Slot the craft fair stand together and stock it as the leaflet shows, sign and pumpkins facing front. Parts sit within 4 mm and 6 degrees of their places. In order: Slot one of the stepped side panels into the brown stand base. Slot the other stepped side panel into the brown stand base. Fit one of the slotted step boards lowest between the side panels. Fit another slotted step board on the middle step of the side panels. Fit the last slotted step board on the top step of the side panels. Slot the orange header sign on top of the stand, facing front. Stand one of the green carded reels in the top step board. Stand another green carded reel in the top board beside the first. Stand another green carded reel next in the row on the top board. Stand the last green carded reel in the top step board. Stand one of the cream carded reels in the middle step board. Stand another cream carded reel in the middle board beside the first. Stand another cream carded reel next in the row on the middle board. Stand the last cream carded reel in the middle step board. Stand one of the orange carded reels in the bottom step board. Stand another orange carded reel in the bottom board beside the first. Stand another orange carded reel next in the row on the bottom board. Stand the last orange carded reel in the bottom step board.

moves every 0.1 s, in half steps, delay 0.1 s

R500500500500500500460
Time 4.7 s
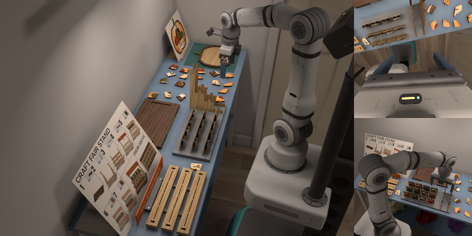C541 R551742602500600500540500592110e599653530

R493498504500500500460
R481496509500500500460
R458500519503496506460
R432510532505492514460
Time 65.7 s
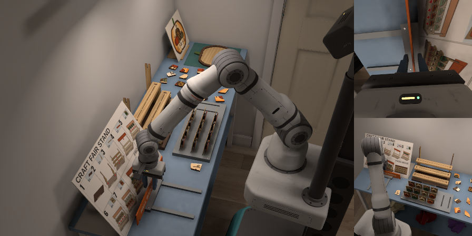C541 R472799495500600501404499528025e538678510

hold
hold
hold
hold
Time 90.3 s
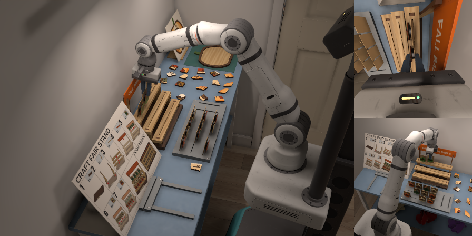C541 R465762590493600504404492527012e548673550

R500502500
R500504500
R500506500
R501506499
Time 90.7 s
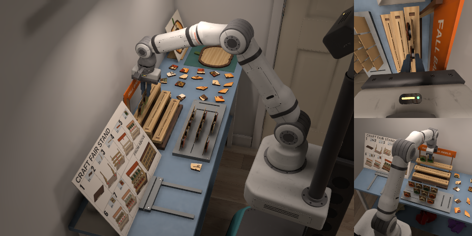C541 R465763590493600504404492527012e548674551

R501506499
R500508500
R500508500
R500506500
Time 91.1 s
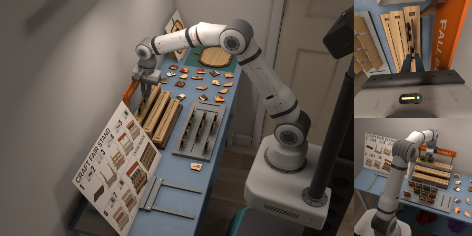C541 R465765590493600504404492527012e547674551

R500502500
hold
hold
R500502500500500500514
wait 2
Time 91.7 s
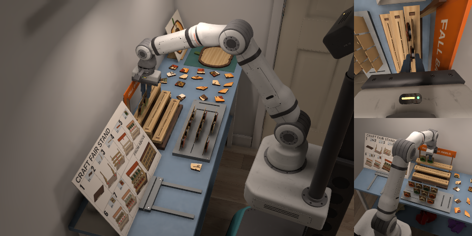C541 R465765590492600504404492527014e547674551

hold
R500498500
hold
R500490500
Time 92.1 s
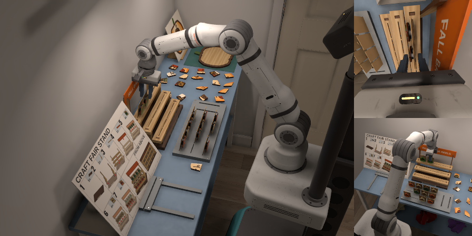C541 R465765590493600504404492527026e547674551

R503478500
R504464499
R507452496
R519460491
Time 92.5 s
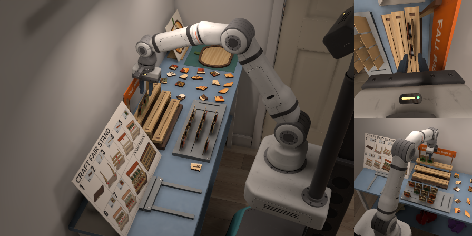C541 R466759590492600504404492527026e549672550

R541480482
R565506474
R584524465
R593538460
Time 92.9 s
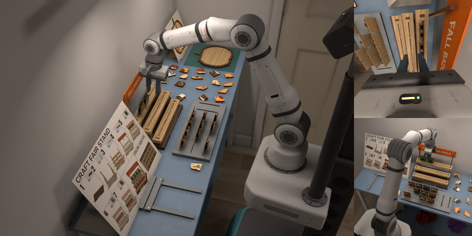C541 R475758586492600504404492527026e556668547

R594546458
R593550460
R591550461
R591552461
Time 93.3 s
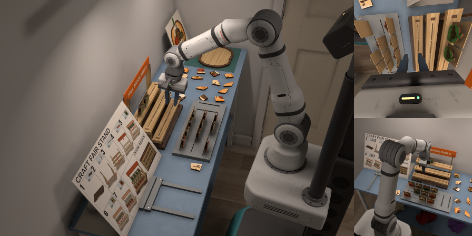C541 R497769576492600504404491527026e570660540

R590554462
R586556464
R578552467
R564544472
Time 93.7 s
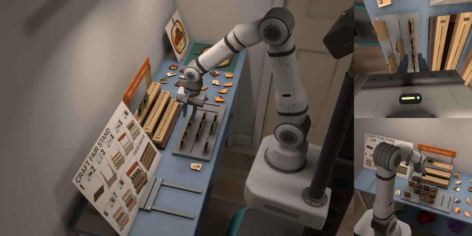C541 R514780568492600504404491527026e577657537

R544534480
R525524489
R512518495
R504510499
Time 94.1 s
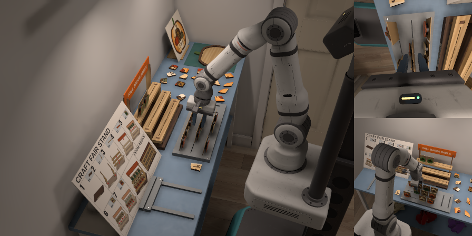C541 R521786565492600504404492527026e578657537

hold
hold
R500500500
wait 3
R500514500
R499528501
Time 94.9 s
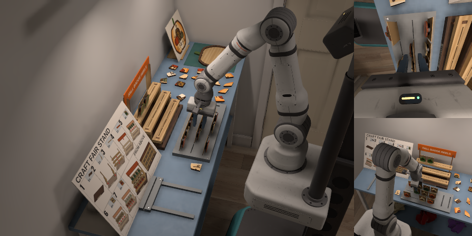C541 R521787565492600504404492527026e577657537

R499534501
R499530501
R500518500
hold
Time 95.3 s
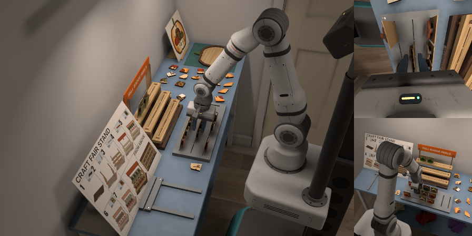C541 R520793566493600504404492527026e572659540

hold
R500500500500500500474
hold
hold
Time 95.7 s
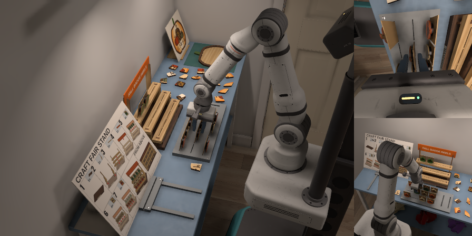C541 R520794566493600504404492527016e571659540

hold
hold
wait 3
R500494500
R500488500
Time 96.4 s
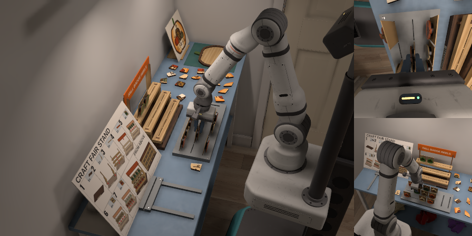C541 R520793566493600503404492527012e572659540

R501482499
R501478499
R501468499
R500454500
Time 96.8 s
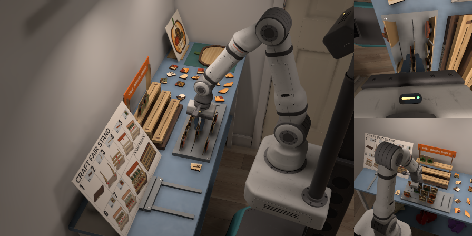C541 R520789566493600504404492527012e576658538

R500436503
R495424507
R476424524
R457432542
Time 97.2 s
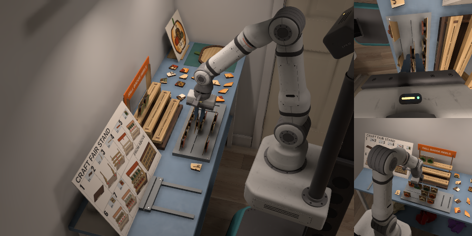C541 R519774567492600504404491527012e585655534

R437446556
R427456563
R421466565
R417474566
